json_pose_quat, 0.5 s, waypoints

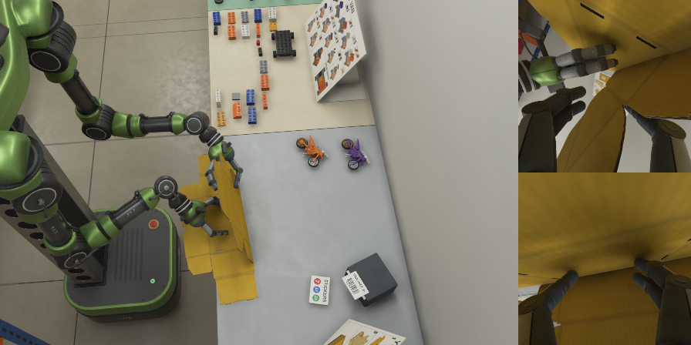R 509 -125 822, 77 4 -64, 2 100 8, 79, tips 0 -47 146, 12 49 147, -12 48 147. L 528 -32 893, 8 -96 -26, 92 17 -35, 51, tips 0 34 145, 12 -34 146, -12 -34 146. Base. Camera 611 -850 2419, 2 49 -87, 100 -8 -3
{"right": {"position": [0.509, -0.125, 0.822], "rotation": [0.425, 0.027, 0.904, 0.033], "gripper": 0.079, "thumb": [0.000, -0.047, 0.146], "index": [0.012, 0.049, 0.147], "middle": [-0.012, 0.048, 0.147]}, "left": {"position": [0.528, -0.032, 0.893], "rotation": [0.363, 0.422, 0.674, -0.486], "gripper": 0.051, "thumb": [0.000, 0.034, 0.145], "index": [0.012, -0.034, 0.146], "middle": [-0.012, -0.034, 0.146]}, "base": [0.000, 0.000, 0.000]}

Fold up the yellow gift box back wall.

{"right": {"position": [0.510, -0.126, 0.817], "rotation": [0.422, 0.028, 0.906, 0.030], "thumb": [0.000, -0.049, 0.146], "index": [0.012, 0.046, 0.147], "middle": [-0.012, 0.048, 0.146]}, "left": {"position": [0.541, -0.031, 0.895], "rotation": [0.330, 0.390, 0.694, -0.508], "gripper": 0.049, "thumb": [0.000, 0.031, 0.145], "index": [0.012, -0.035, 0.146], "middle": [-0.012, -0.035, 0.146]}}
